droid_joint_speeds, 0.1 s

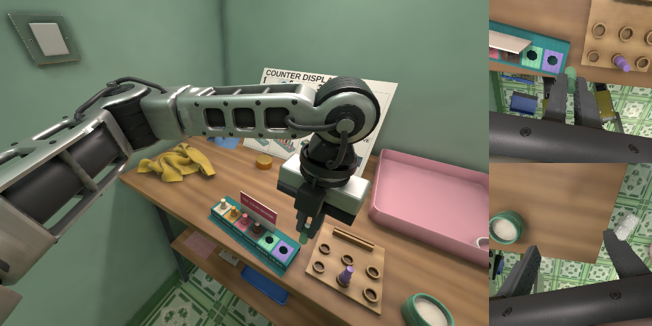R joints 99 87 -84 127 -80 101 -144, 309 -346 125, 0 1 -100, 10 -100 -1, 76. L joints 93 12 -82 104 -85 97 -111, 353 -23 117, 1 -1 -100, -39 -92 0, 10. Torso joints 334. Base. Camera 124 24 403, 78 22 -59, 27 -96 0

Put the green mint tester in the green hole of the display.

[0.00, 0.00, 0.00, 0.00, 0.00, 0.00, 0.00, 0.31, -0.07, 0.62, 0.02, 0.34, -0.06, 0.02, -0.37, 1.00, 0.000, 0.000, 0.000, 0.00]
